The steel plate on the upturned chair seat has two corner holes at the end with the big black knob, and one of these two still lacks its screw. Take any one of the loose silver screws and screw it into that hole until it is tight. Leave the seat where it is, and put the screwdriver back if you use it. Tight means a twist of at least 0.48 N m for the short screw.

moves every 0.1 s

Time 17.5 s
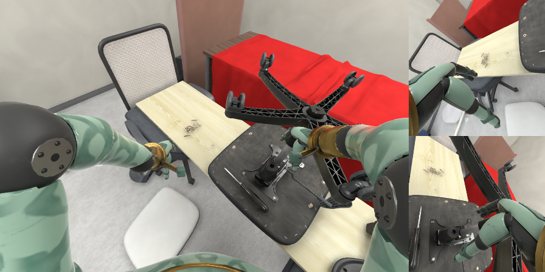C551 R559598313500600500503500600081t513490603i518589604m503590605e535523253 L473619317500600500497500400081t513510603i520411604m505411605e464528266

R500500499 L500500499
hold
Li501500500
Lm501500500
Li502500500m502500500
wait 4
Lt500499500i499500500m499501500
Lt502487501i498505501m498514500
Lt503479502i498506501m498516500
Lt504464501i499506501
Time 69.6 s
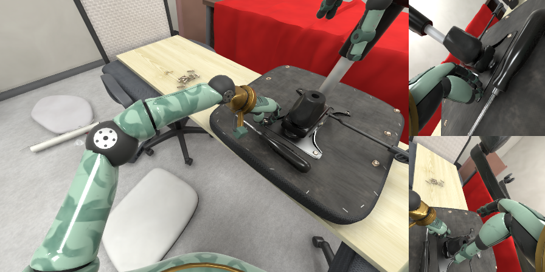C551 R544521310500599514503486599081t513490603i518589604m503590605e535521246 L542587329522596516409526468010t514458601i518441605m503431605e465554287

Lt499499499
L499499499502500500500t500498498
L499498500503500499500t500497498
L499497500504500499500t500496498
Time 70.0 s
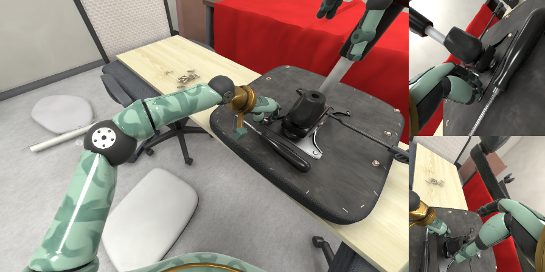C551 R544521310500599514503486599081t513490603i518589604m503590605e535521246 L542586330522596518409527468008t514457600i518441605m503431605e464554287

L499497500504500500500t500498499
L499498500504500500500t500500501
L500498499504500500500t500502501
L500497500505500500500e499502501
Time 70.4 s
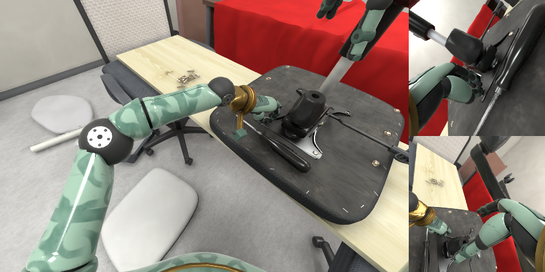C551 R544521309500599514503486599081t513490603i518589604m503590605e535521246 L542585330522595523409529470007t514455600i518441605m503431605e464552286

L499498501505500500500
L499499501504500500500t500501501
L499498500503500499500
L499499499502500499500
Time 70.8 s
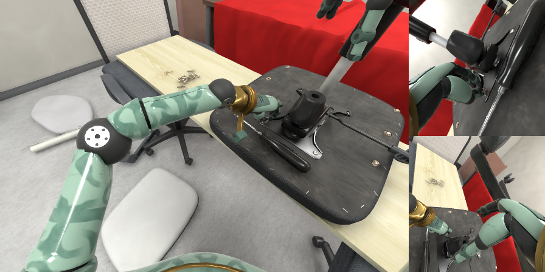C551 R544521310500599514503486599081t513490603i518589604m503590605e535521246 L542584331523593530409531472008t513457601i518441605m503431605e463552286

L499499499501500500500
hold
L499500499
hold
Li500492500m500493500
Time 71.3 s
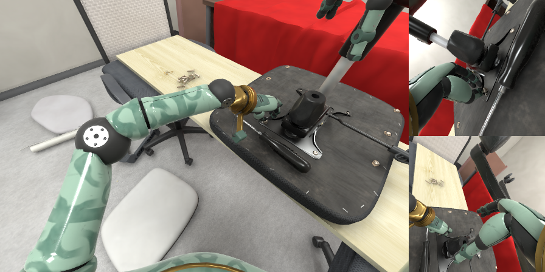C551 R544521310500599514503486599081t513490603i518589604m503590605e535521246 L542584332523593530409531472009t513457601i518441605m503431605e463552286

Li500488500m500481500
Lm500481500
Lm500486500
hold
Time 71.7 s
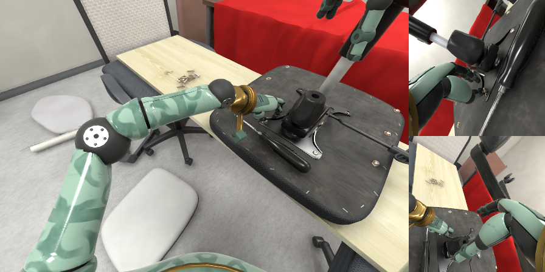C551 R544521309500599514503486599081t513490603i518589604m503590605e535521246 L542584332523593530409531472024t513457601i518429605m503411605e463552286

hold
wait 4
L499500498503502501500
L499499498506504502500
L498499499509506503500
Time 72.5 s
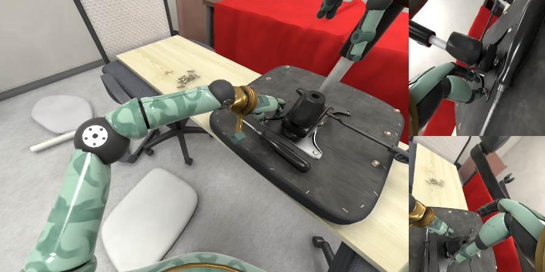C551 R544521309500599514503486599081t513490603i518589604m503590605e535521246 L542584332522592534408531476025t514457601i518429605m503411605e463552286

L497501499511507504500
L497502498512508505500
L497502498512509505500
L497502498512508505500
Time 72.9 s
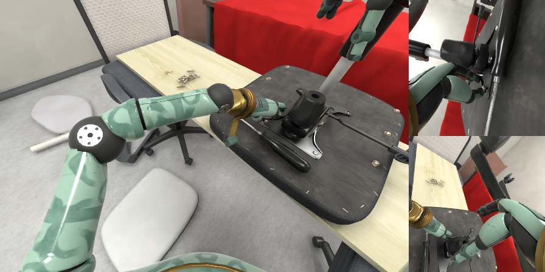C551 R544521310500599514503486599081t513490603i518589604m503590605e535521246 L541585332521586547404527493025t514457601i518429605m503411605e461551286

L497502498511508504500
L498502498509507504500
L499503499507505503500
L499503499504503501500
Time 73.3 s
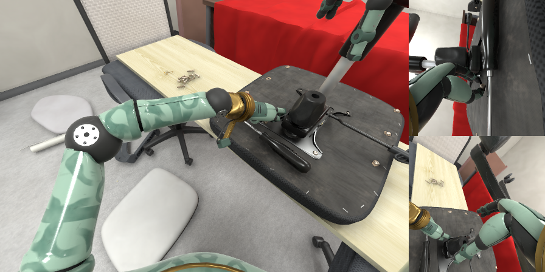C551 R544521310500599514503486599081t513490603i518589604m503590605e535521246 L540585332521580557402521506025t514457601i518429605m503411605e460552287

L499503498
hold
L499501499
hold
hold
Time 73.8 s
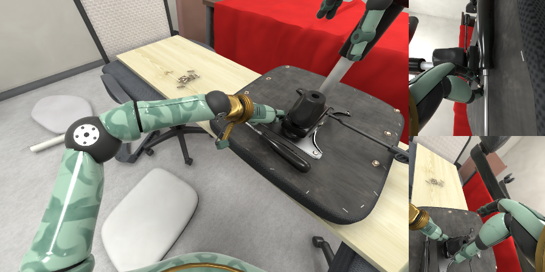C551 R544521310500599514503486599081t513490603i518589604m503590605e535521246 L540586332522579557403521507025t514457601i518429605m503411605e459552287

hold
L500501499
hold
L500501498
hold
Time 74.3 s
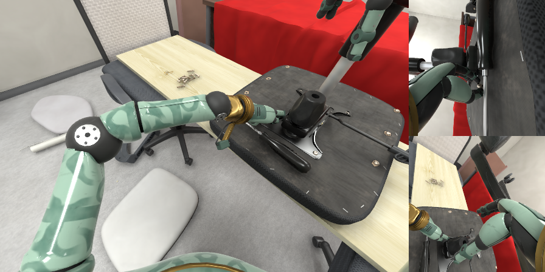C551 R544521310500599514503486599081t513490603i518589604m503590605e535521246 L540587332522579557403521507025t513457601i518429605m503411605e459552287

L499501499t501500499
L499501499
Lt501499498
Lt501498497
Lt502497497
Lt500500501
Lt499502503
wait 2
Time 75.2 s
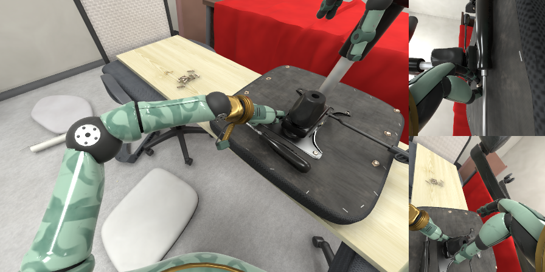C551 R544521310500599514503486599081t513490603i518589604m503590605e535521246 L540587332522579557403521507024t514456600i518429605m503411605e459552287

L499499499t500502501
hold
Lt500502501
Lt500501500
hold
Lt501498498
Lt500499500i500506500
